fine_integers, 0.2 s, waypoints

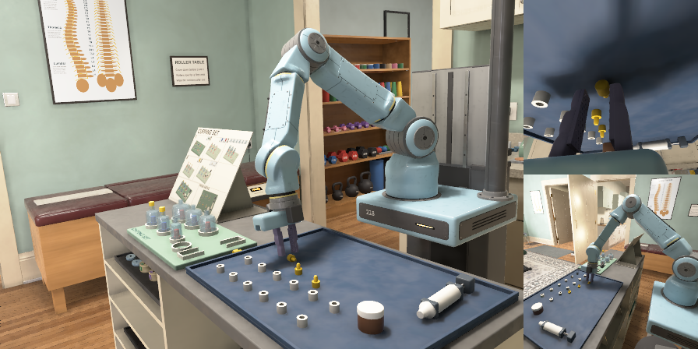R 559 54 36, 1 21 -98, -100 5 0, 24. Base. Camera 1108 763 373, -55 -81 -18, -82 57 -6
55889,5387,3612,-20566,21591,2214,2400,0,0,0

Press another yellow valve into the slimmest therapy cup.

55914,5453,2694,-20130,21325,2849,2399,7,-11,0
